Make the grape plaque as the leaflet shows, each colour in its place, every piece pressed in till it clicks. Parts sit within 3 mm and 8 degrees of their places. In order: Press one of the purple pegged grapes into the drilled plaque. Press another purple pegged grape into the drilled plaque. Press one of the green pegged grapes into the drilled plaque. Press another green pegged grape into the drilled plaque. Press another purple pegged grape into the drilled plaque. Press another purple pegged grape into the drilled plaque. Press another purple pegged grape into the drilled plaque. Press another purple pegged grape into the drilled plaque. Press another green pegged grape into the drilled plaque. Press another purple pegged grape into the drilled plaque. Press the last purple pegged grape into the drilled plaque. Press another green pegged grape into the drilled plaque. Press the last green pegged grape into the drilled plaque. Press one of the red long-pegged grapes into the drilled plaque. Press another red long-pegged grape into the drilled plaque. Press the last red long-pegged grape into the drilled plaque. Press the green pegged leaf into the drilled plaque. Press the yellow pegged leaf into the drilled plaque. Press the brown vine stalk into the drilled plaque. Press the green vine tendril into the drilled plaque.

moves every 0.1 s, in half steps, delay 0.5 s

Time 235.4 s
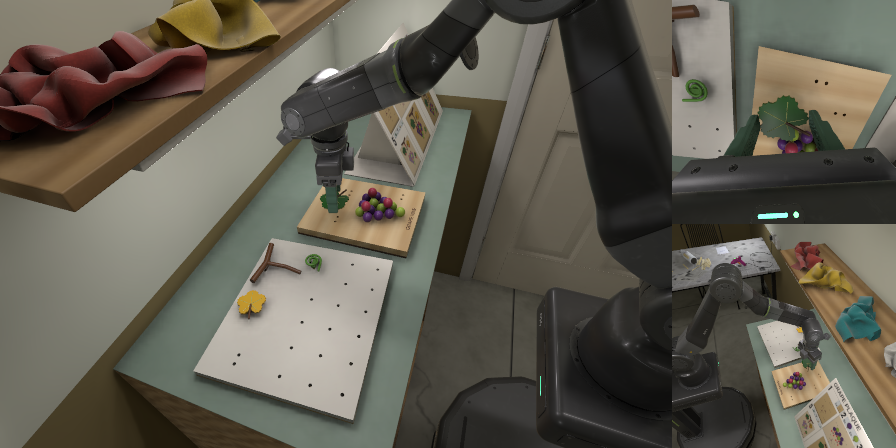C544 R490630400500600500508500600061e545517348

hold
R500498497
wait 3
R502508499
R503516497498498501500
R503522497
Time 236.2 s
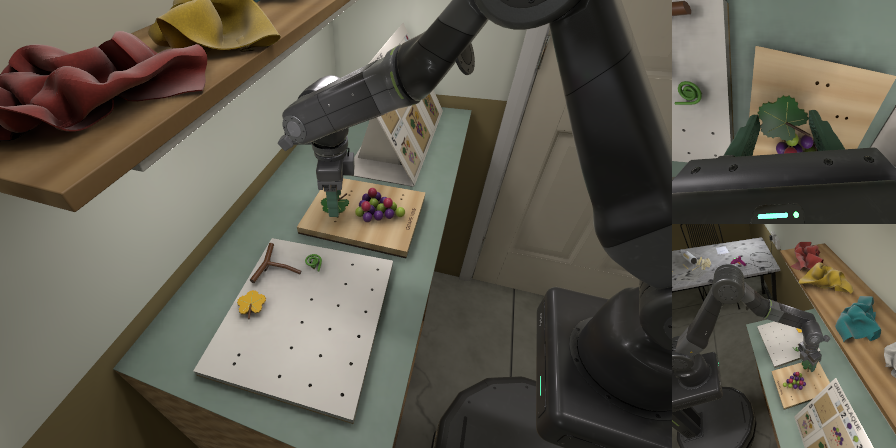C544 R490632400500600500508500600061e544518348

R502522499
R502518499
R502514499
R502506499501500502500
hold
R500500497
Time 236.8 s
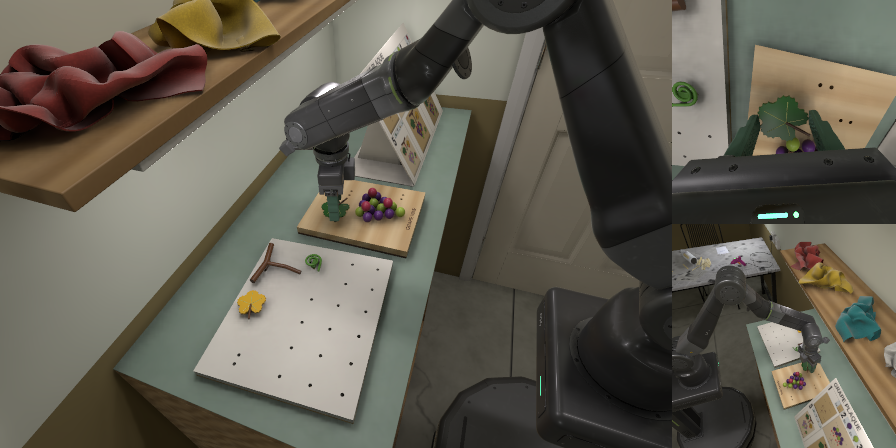C544 R490636400500600500507500600061e543519350

hold
R500500497
R500506497
R500512497
R500518497
R502520499
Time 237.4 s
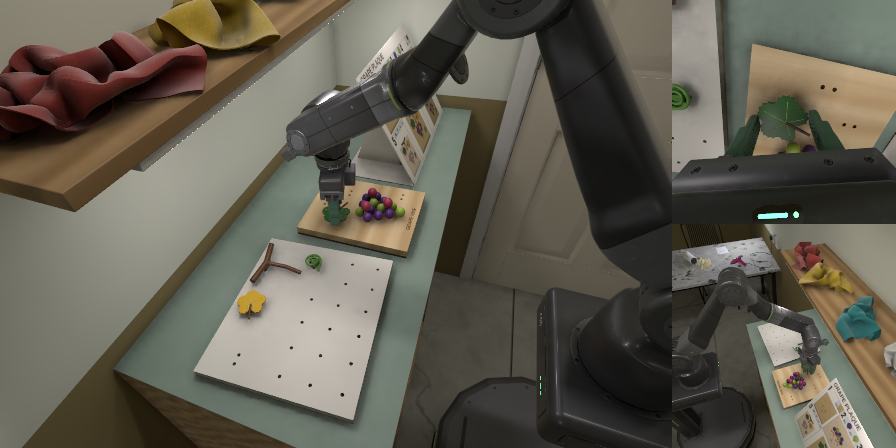C544 R491638400499600500507500600061e542520350

R502518499
R500520497
R500522497
hold
hold
hold
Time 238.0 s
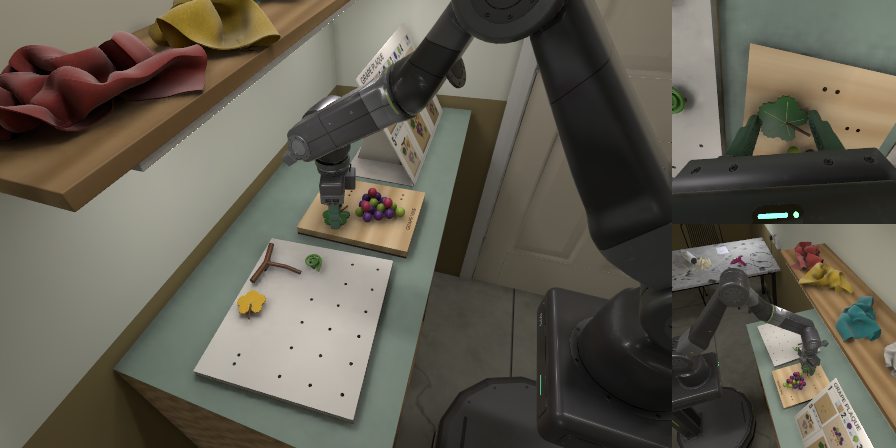C544 R491641400499600500507500600061e541521351

R500506497
R500496497
R500492497
hold
hold
R502492499500500500510
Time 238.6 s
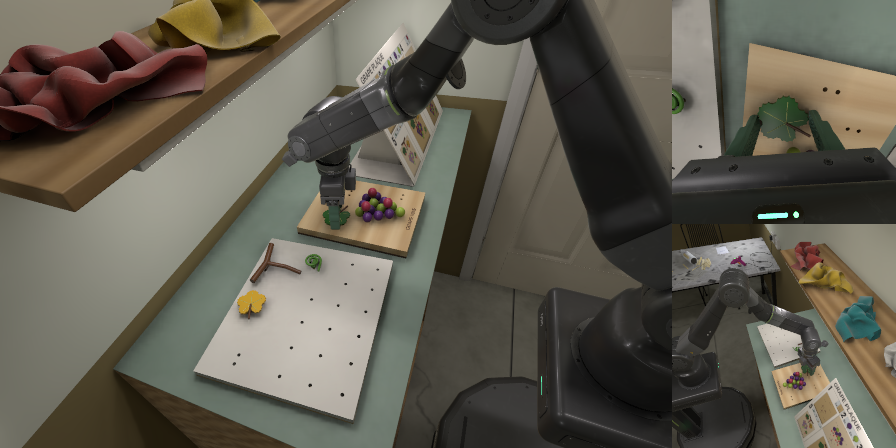C544 R491641400499600500507500600061e541522351

R502492499500500500509
hold
hold
R502494499
R502484499
R497464493500502500496
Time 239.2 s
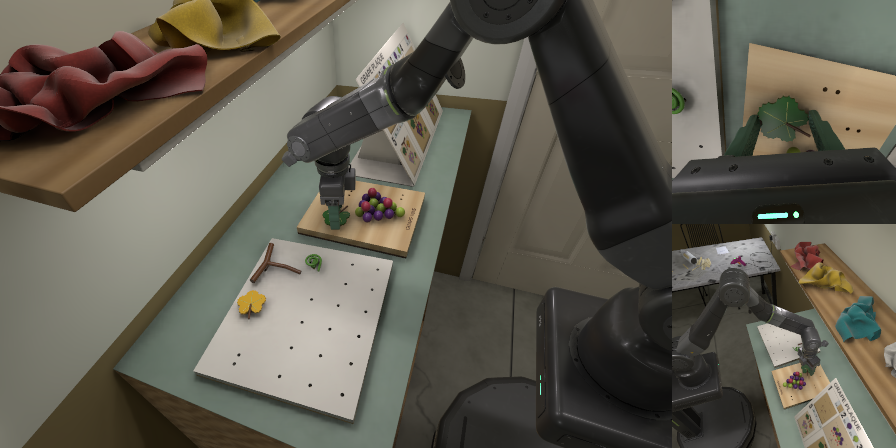C544 R490641400499600500507500600061e541521350

R491442482500504500500
R476442460500508500500
R457466434500516500500
R442490415500522500500
R437498409500524500500
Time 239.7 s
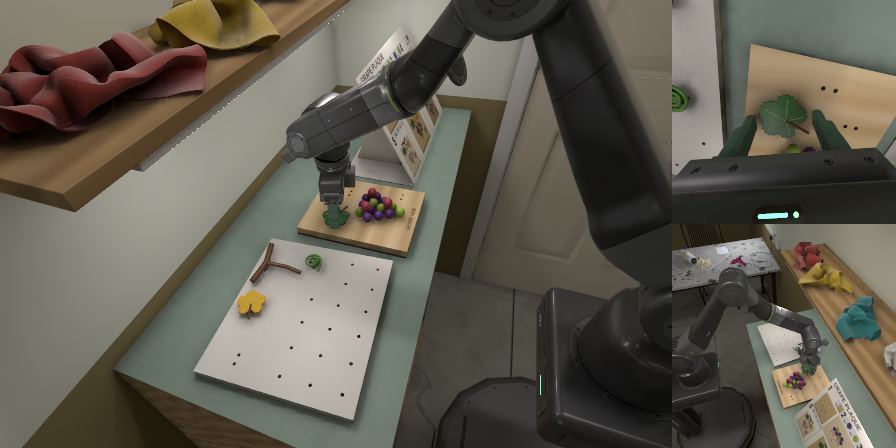C544 R490639400499600500507500600070e542520350

R440498409500522500500
R441498411500522500500
R439500411498522501500
R439500411498522501500
R441498411498522501500
